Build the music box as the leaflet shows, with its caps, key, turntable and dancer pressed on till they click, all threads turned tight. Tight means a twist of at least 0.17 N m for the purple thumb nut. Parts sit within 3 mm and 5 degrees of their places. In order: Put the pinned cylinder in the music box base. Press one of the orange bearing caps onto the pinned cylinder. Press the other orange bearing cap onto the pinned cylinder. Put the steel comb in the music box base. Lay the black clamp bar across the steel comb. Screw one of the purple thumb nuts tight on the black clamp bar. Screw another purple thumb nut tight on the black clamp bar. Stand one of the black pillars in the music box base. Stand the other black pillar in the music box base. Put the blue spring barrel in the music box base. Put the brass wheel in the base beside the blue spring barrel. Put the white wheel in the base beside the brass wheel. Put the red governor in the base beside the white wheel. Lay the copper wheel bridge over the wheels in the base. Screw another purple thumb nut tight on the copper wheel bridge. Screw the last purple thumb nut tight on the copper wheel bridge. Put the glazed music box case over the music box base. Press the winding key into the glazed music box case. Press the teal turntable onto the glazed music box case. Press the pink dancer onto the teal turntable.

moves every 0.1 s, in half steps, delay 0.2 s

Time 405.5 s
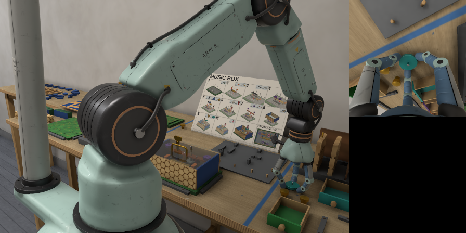C517 R593612435501600501600499497037t500474647i523513647m476514647e544485403

hold
Rt500507498
hold
hold
R500480500
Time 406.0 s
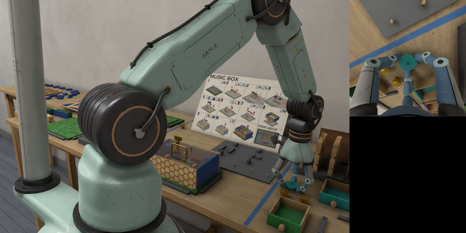C517 R593612435501600501600499497036t500475646i523513647m477513646e544485403

R500460500
R498446500
R492442501
R469454510
R443468521
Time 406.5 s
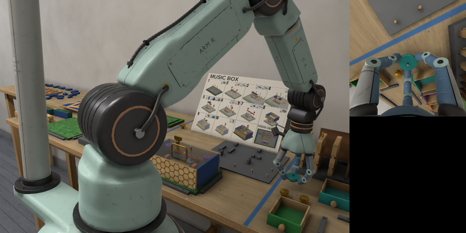C517 R593603435501600501600499497036t500475647i523513647m477513646e541480401

R418476530
R403478534
R395478537
R397478536
R399476536
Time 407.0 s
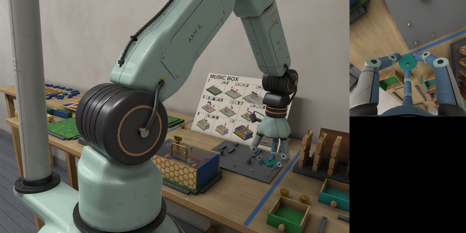C517 R571594443501600501600499497036t500475647i523513647m477513646e526468402

R397476536
R397478536i492494497
R397478538
R399476536
R399476536
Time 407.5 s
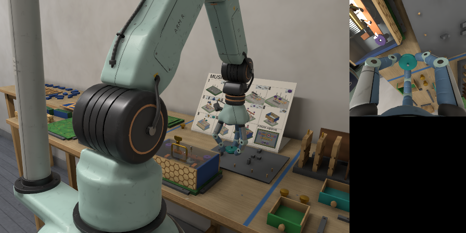C517 R545589452501600501600499497036t500474647i523513647m477513646e513462403

R405480533
R416484530
R441494521
R464506514
R481516508
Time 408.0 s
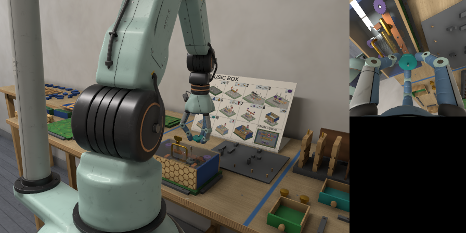C517 R520583461501600501600499497036t500474647i523512647m477513646e500457404

R489522505
R496516501
R500506500
hold
hold
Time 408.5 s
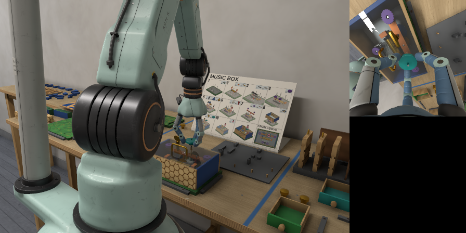C517 R516587462500600501600500497036t500474647i523512647m477513646e498459407

hold
R500506498502498502500
R498512498
R498516498
R500514500
R500510500
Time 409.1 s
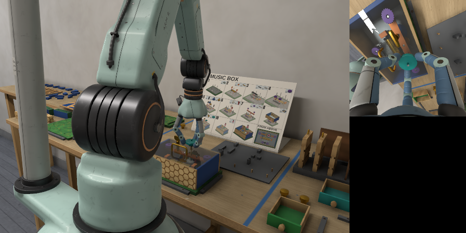C517 R516588462499600502600501497036t500474647i523512647m477513646e499459407

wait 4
Rt500504499i495498499m504498499
Rt500499500i499500500m501500500
Rt500498500i502501500m498501500
Rt500496500i504502500m496502500
Rt500493500i506503500m494503500
Ri504503500
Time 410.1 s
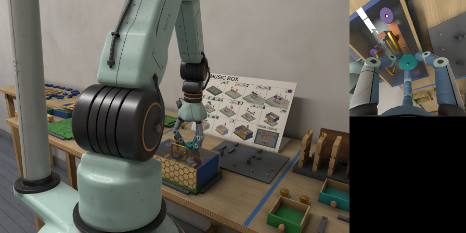C517 R516590462499600502600501498039t500473647i524513647m476514647e499460409

Rt500497500m498501500
hold
R500494500
R500484500
R500480500
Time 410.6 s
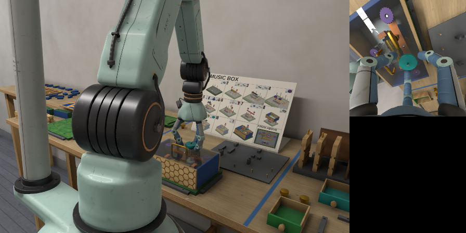C517 R516590462499600502600501498050t500467647i529516647m471516647e499460409

R502482500498500498500
R502488500496500498500
hold
hold
hold
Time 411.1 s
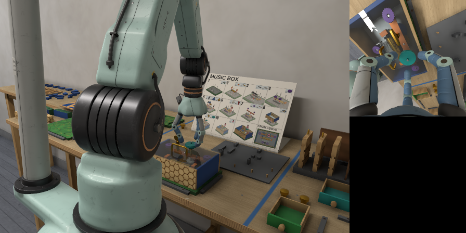C517 R516586462501600500600500498050t500467647i529517647m471516647e498459407

Rt500513500i488494500m511494500
hold
Rt500513500i488493500m511494500
Rt500506498i493495497m506496498
Rt500520490i475485485m524486486
Rt500506498i492495497m507496497
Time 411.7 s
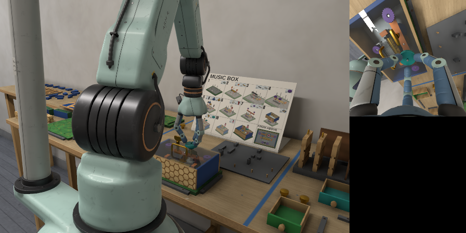C517 R516586462501600500600500498025t500480647i518510647m482511647e498459407

Rt500519490i477487484m523487484
Rt500494505i507505506m494504506
Rt500495503i504503504m496503504
Rt500493504i508505505m492505505
R500504500i505503502m496503502
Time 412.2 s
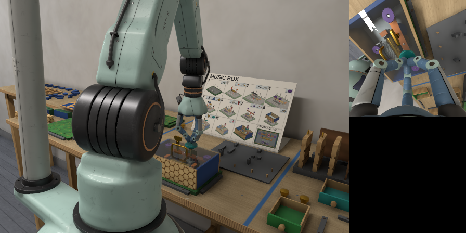C517 R516586462501600500600500498002t500490644i507504643m492504643e498459407

R500510500
R500518500
R500520500
R500528500
R500534500t500503499i496498499m504497499
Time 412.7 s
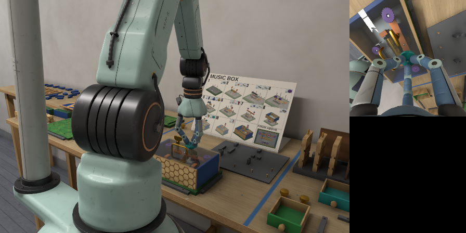C517 R516587462500600501600500498014t500485646i513508646m487508646e498459407

R502536500t500509496i489493494m511493494
R502536500t500516492i480488488m520488488
Rt500523487i474484479m526484479
Rm524487481
Rt500515491i477487483m523489483
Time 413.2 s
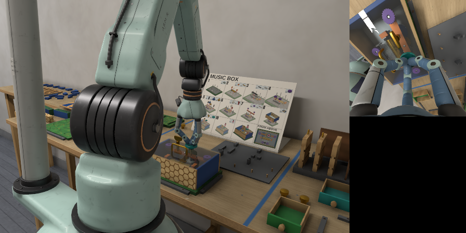C517 R516589462500600501600500498000t500493641i507504642m493502641e499460408

Rt500514492i478488484m522491484
hold
R502518498t500507496i489494493m512495493
R502502498t500501500i499500500m501500500
R502476500t500498500i502501500m498501500
R498446502t500496500i503502500m496502500
R489438509500492498500t500494501i505503501m494504501
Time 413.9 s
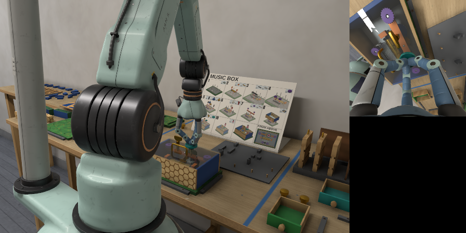C517 R516588462500600501600500498000t500493641i507504642m493500641e499460408

R478458517500476500500t500491503i507504503m493506503
R460482533500456500500t500491504i508505504m493507504
R441502551500436500500t500492504i507504504m494506504
R428512560500424500500t500495503
R424516561500422500500t500497502m497502502
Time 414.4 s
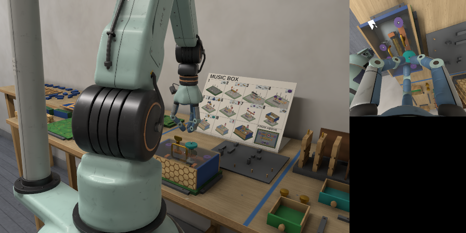C517 R511577466501600501599499515015t500484644i514508644m486506644e495456404

R424516563500424502500t500498501i502501501
R428514562500426502500m499501500
R439516551500434500500
R453518539500446500500m500501500
R469520524500462502500
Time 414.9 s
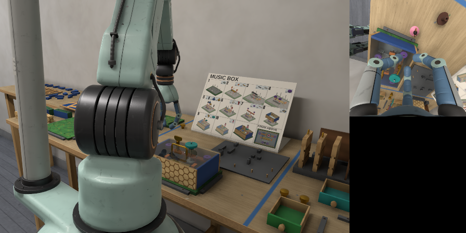C517 R491581483501600500565499576027t500479647i519511647m481510647e487463415

R480526516502478502500
R489528509
R493528505
R498520504500500500500
R500510500
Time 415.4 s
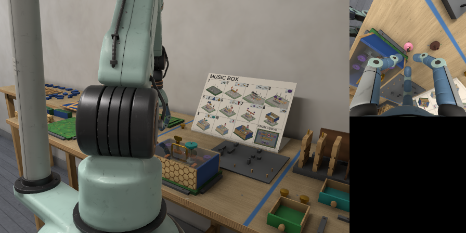C517 R483587489500600501539499592028t500478647i519511647m481511647e484468422

hold
hold
hold
hold
R500512500
R500526500500502500500
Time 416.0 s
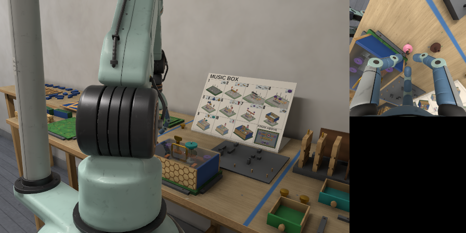C517 R483590490500600501539499592028t500478647i519511647m481511647e483470424

R500542500
R498552500500502498500
R498546500502502498500
R500536498502502500500
R500524498
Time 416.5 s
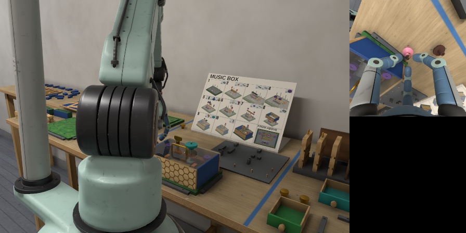C517 R483598490501600501540499592028t500478647i519511647m481511647e483474427

R500520500
R500510500
hold
hold
R500500500t500505500i495497500m504497500
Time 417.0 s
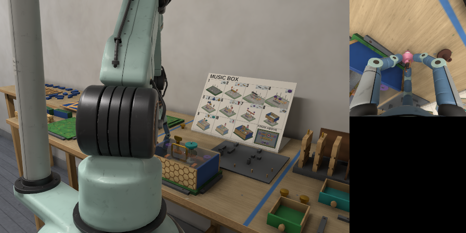C517 R483604490501600502541498591028t500478647i519511647m481511647e483477430

hold
Rt500505500i495497500m504497500
Rt500505500i495497500m505497500
Rt500505500i495497500
Rt500505500i495497500m505498500
